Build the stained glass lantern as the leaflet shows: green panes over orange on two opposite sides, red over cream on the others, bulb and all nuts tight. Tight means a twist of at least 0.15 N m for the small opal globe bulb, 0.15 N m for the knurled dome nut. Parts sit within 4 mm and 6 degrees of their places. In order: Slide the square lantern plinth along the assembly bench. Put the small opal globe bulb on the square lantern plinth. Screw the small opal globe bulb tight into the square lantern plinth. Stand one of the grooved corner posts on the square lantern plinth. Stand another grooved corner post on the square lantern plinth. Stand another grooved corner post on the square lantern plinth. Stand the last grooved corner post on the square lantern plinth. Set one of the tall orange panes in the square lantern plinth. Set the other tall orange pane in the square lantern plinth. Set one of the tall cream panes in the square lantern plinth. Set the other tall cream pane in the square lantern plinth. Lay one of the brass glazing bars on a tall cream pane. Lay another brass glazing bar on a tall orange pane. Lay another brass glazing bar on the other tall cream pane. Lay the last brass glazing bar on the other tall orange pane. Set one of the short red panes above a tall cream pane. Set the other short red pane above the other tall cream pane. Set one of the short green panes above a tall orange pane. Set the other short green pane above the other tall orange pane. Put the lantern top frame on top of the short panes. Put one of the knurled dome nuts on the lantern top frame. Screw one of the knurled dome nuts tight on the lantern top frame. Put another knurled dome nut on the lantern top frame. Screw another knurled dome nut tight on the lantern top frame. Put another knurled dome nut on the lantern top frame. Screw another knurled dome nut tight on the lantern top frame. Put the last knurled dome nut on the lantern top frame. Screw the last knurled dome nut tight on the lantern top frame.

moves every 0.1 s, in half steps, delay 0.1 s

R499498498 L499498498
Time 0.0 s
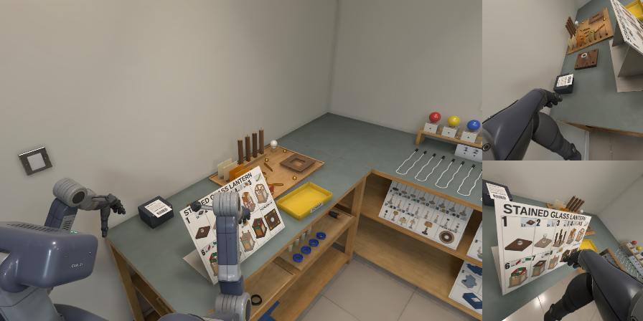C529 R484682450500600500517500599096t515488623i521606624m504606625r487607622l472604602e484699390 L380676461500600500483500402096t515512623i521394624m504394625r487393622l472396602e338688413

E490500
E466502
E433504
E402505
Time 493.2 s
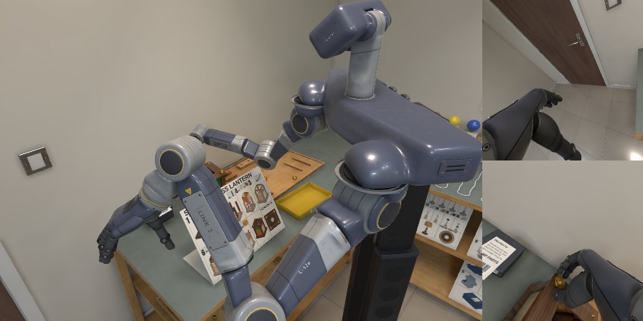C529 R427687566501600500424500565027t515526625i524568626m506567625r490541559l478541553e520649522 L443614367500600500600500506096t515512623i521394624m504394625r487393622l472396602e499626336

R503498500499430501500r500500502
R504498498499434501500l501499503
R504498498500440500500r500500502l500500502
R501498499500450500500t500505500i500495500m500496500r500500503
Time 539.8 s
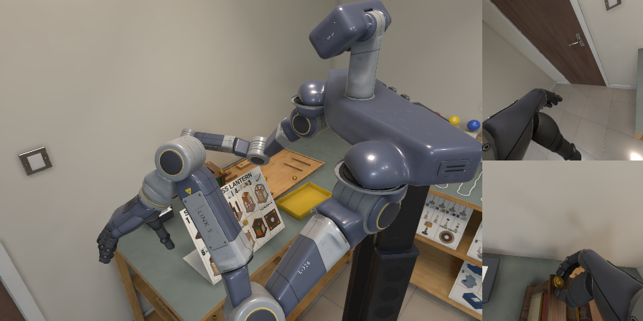C529 R428688566500600500476500597019t511529624i524565626m506562624r490543556l478542551e512644521 L443614367500600500600500506096t515512623i521394624m504394625r487393622l472396602e499626336

R504478498t503493500i500506500m500508501r500499502l500499504
R510462501t503497500i499502500m500504501r500498506l500499503e499490513
R523458508499502499500t502498500i499502500m500503501r500500505l501498506e510492518
R540464516t501500500r500499503l501499504
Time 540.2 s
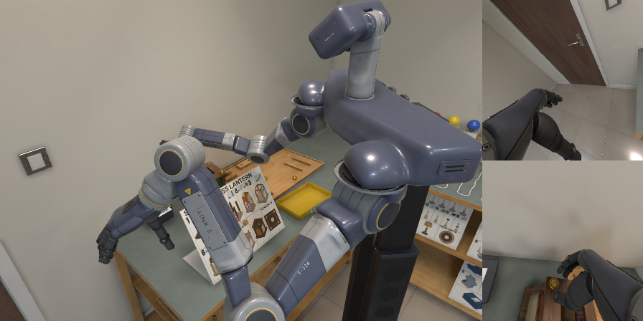C529 R429682567500600500476500597031t514523624i524570626m506570625r490541560l478541554e512643522 L442614367500600500600500506096t515512623i521394624m504394625r487393622l472396602e499626336

R566478530500502500500r500500502l500500503
R589496540500504500500r500500502l500500502
R603514548500506500500r500500502l500500502
R609526551500506500500r500500502
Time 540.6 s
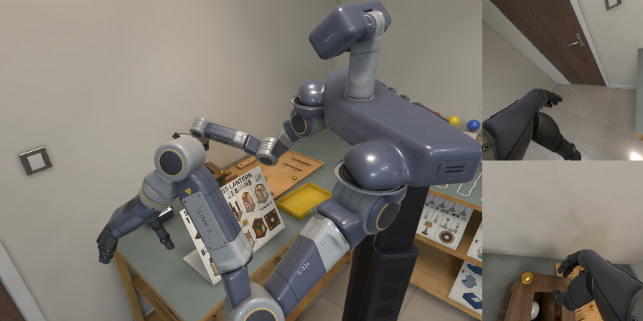C529 R444679574500600500479500598032t514523624i523571626m506570626r490541563l478540558e521647525 L443614367500600500600500506096t515512623i521394624m504394625r487393622l472396602e499626336

R610536550500504500500r500500502e572532488
R610542550500504500500r500500502e570528484
R609546548500504500500r500499501l501499501
R607548550500506500500r500499501
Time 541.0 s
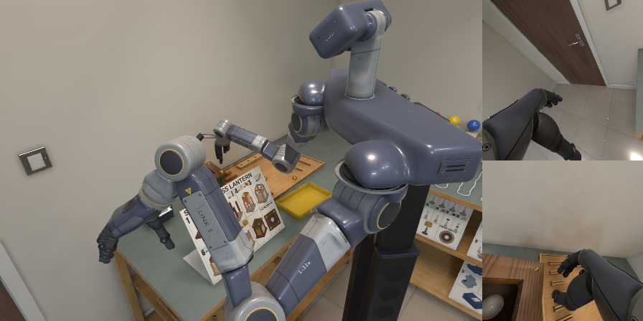C529 R468688586500600500482500598032t514523624i523571626m506570626r490541566l478540559e538655522 L443614367500600500600500506096t515512623i521394624m504394625r487393622l472396602e499626336

R607550550500506500500
R606554548500504500500
R604556547501504499500e538512484
R602558547501506499500e535506489
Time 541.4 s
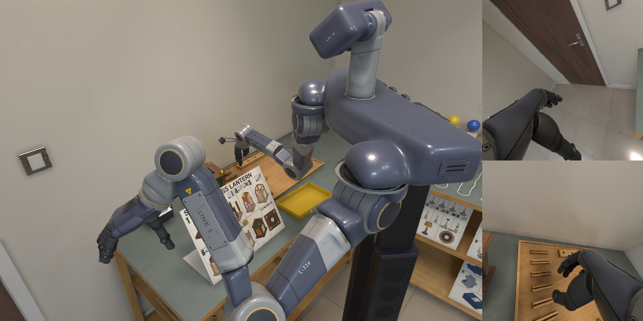C529 R491700598500600500486500599032t514523624i523571626m506570626r490540566l479539560e548660516 L443614367500600500600500506096t515512623i521394624m504394625r487393622l472396602e499626336

R600560546500506500500e517508485
R599562544500504500500e497508483
R586562538500504500500e497504494
R570556531e504496507
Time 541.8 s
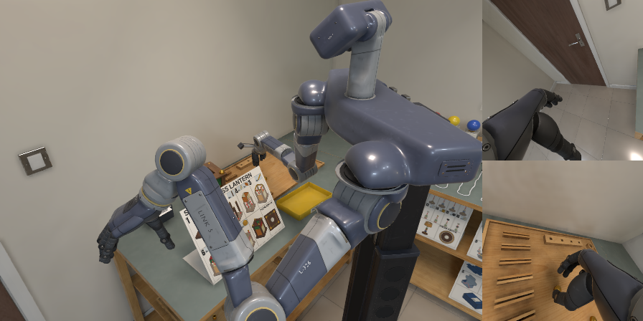C529 R512714609500600499489501599032t514523624i523571626m506570626r490540566l479539560e552661514 L443614367500600500600500506096t515512623i521394624m504394625r487393622l472396602e499626336

R549544521503502500500
R527532512503502500500
R513518504
hold
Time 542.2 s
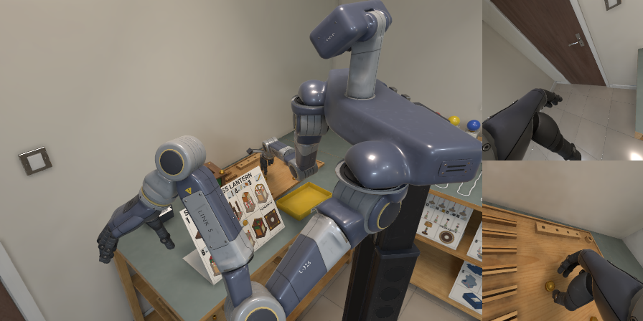C529 R521723613500600500491500600032t514523624i523571626m506570626r490540566l479539560e553660515 L443614367500600500600500506096t515512623i521394624m504394625r487393622l472396602e499626336

hold
hold
hold
hold
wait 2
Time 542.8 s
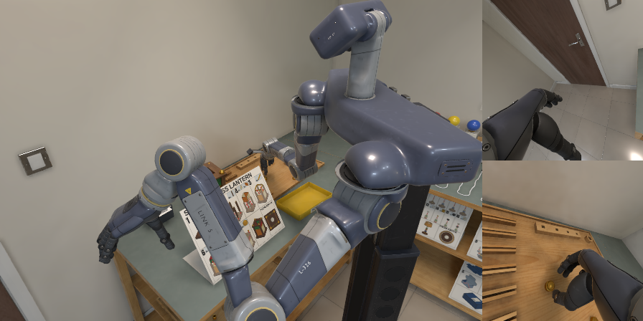C529 R521723613500600500491500600032t514523624i523571626m506570626r490540566l479539560e553660515 L443614367500600500600500506096t515512623i521394624m504394625r487393622l472396602e499626336

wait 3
R501498499
hold
hold
R501514499
R501528499
R501538499
R503540500t501504500i500494500m500495500
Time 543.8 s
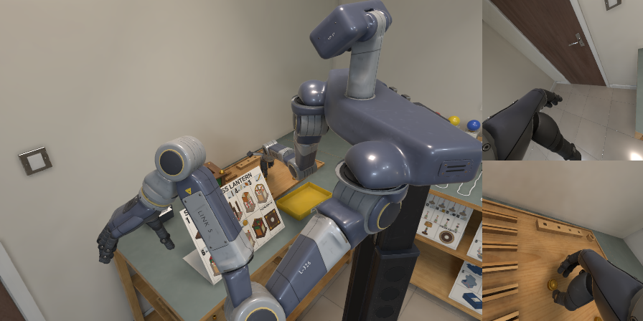C529 R521727613500600500491500600032t514523624i523571626m506570626r490540566l479539560e553660516 L443614367500600500600500506096t515512623i521394624m504394625r487393622l472396602e499626336

R504534498t501505500i500493500
R501522499i500493499m500494499
R500510497t500504500i500495499m500495500
Rt500504500
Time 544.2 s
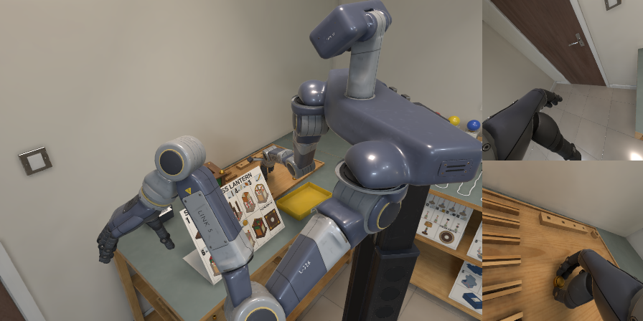C529 R521734613500600500491500600022t515527624i523564625m506564625r490540566l479539560e551659518 L443614367500600500600500506096t515512623i521394624m504394625r487393622l472396602e499626336

R503500497t500503499m500499499l500500499
Rt501507498i499496499m500498498r500500498l500500498
Rt501510497i499494498m500496497r500500497l501500497
Rr500500497
Rt501510498i499494499m500495499r500500497l501501497
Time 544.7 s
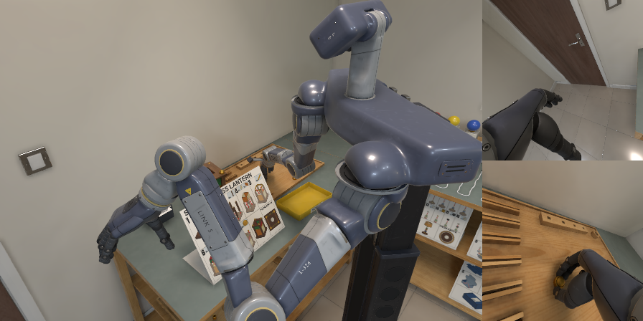C529 R521735613500600500491500600019t515529624i523563625m506563625r490540564l479539558e551659518 L443614367500600500600500506096t515512623i521394624m504394625r487393622l472396602e499626336

Rr500500497
Rr500500497l500500498
Ri499494498r500500497l500500498
R501496499
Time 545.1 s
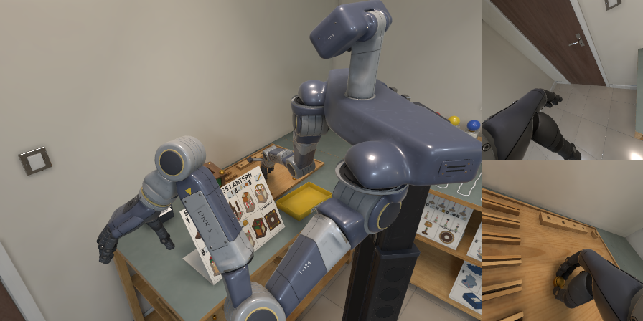C529 R521734613500600500491500600018t515529624i523562626m507563625r490540561l479540555e551659517 L443614367500600500600500506096t515512623i521394624m504394625r487393622l472396602e499626336

R501480499r500501497l500501498
R499460499500498500500
R490436490500492500500
R478418479499482501500t501511497r500501499l500501499e502516472
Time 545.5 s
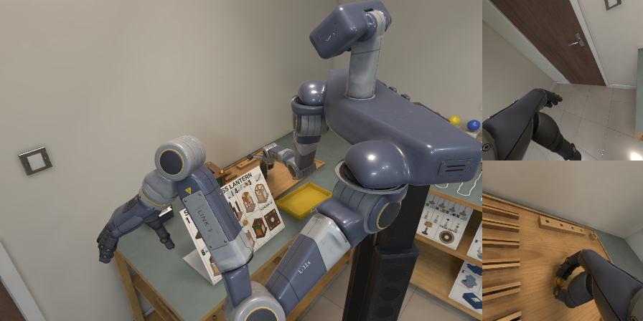C529 R521729613500600500490500599018t515529624i523562625m507563625r490541558l479540553e552660516 L443614368500600500600500506096t515512623i521394624m504394625r487393622l472396602e499626336

R465410464499468501500e492518465
R449408452500458500500e491514469
R438412444500450500500r499501499l500501499e488510475
R432420438500442500500
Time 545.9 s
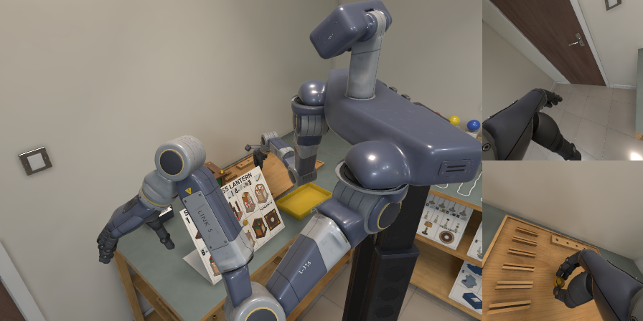C529 R512710604500600500465500594018t515529624i523562625m507563625r490542557l478541552e551663509 L443614367500600500600500506096t515512623i521394624m504394625r487393622l472396602e499626336

R428430434499438501500
R425434431499436501500
R422438428499434501500
R419442426500434500500
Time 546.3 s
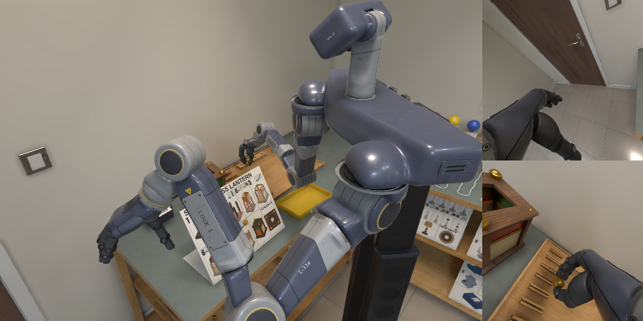C529 R496695589500600500426500568018t515529624i523562625m507563625r490542556l478542551e550664507 L443614367500600500600500506096t515512623i521394624m504394625r487393622l472396602e499626336

R419446426500432500500
R419452426497432500500
R416456426497432500500
R416460426499432501500
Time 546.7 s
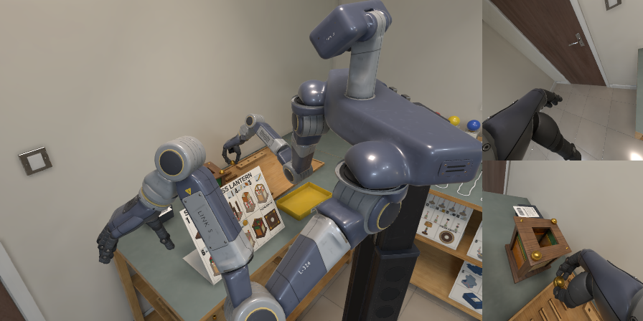C529 R478684573501600500403501524018t515529624i523562625m507563625r490542556l478542551e548662512 L443614367500600500600500506096t515512623i521394624m504394625r487393622l472396602e499626336

R418464424499432501500
R420470424499432501500e462464546
R420476424499432501500
R422484428499436501500
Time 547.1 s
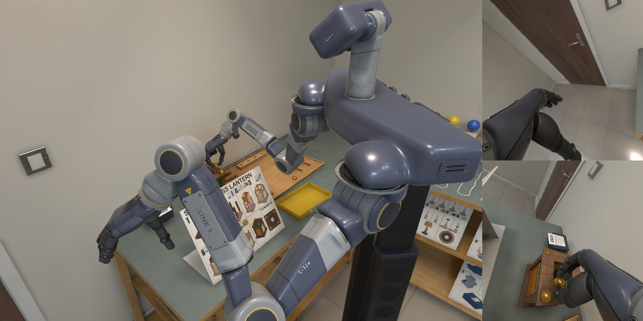C529 R460677557500600500404501472018t515529624i523562625m507563625r490542556l478542551e540656521 L443614367500600500600500506096t515512623i521394624m504394625r487393622l472396602e499626336

R431496437500444500500
R446508449500454500500
R468518467499472501500
R485522483499486501500
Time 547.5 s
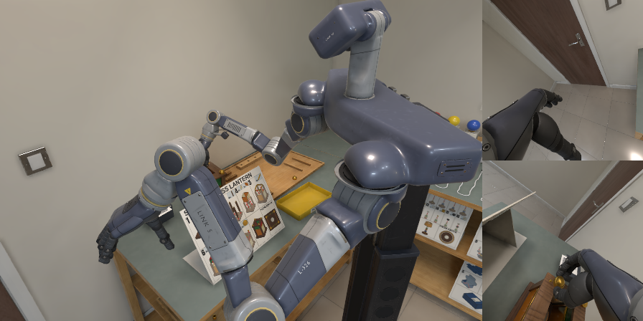C529 R446678544501600500422501437018t515529624i523562625m507563625r490542556l478542551e528648527 L442614367500600500600500506096t515512623i521394624m504394625r487393622l472396602e499626336

R497514492
hold
R503498500501500501500
hold
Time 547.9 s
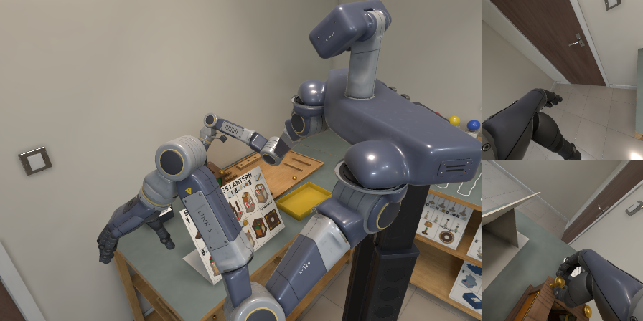C529 R445680542500600500425500434018t515529624i523562625m507563625r490542556l478542551e527648526 L443614367500600500600500506096t515512623i521394624m504394625r487393622l472396602e499626336

hold
hold
R503498497
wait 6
R501500499
R501504499
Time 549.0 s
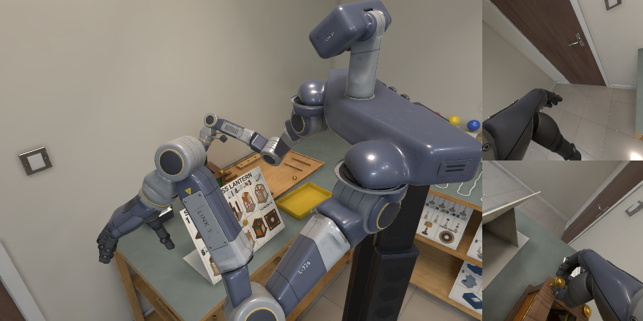C529 R445680542500600500425500434018t515529624i523562625m507563625r490542556l478542551e527648526 L443614367500600500600500506096t515512623i521394624m504394625r487393622l472396602e499626336

R503506497
R503508497
R501508499
R501508499
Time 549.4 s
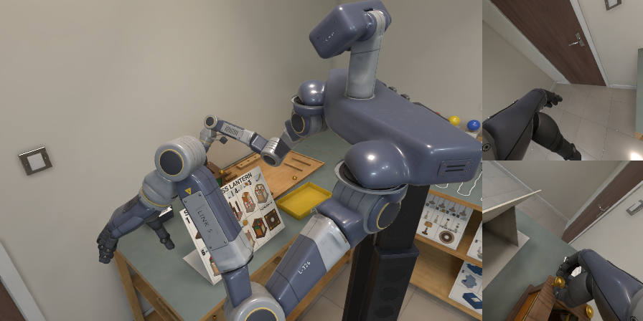C529 R445682542500600500425500434018t515529624i523562625m507563625r490542556l478542551e527648526 L443614367500600500600500506096t515512623i521394624m504394625r487393622l472396602e499626336

R501508499
R501508499
R503508497
R504508498
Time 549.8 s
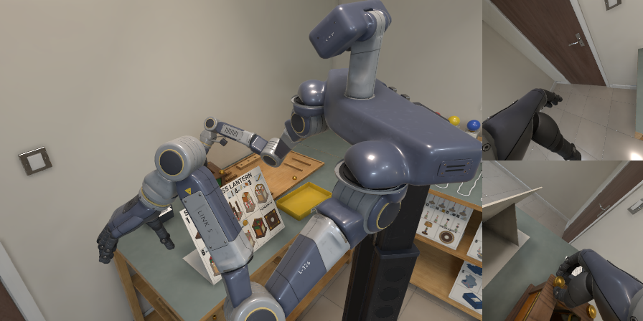C529 R444685542500600500425500434018t515529624i523562625m507563625r490542556l478542551e527649525 L443614367500600500600500506096t515512623i521394624m504394625r487393622l472396602e499626336

R504508498
R501508499
R501506499
hold
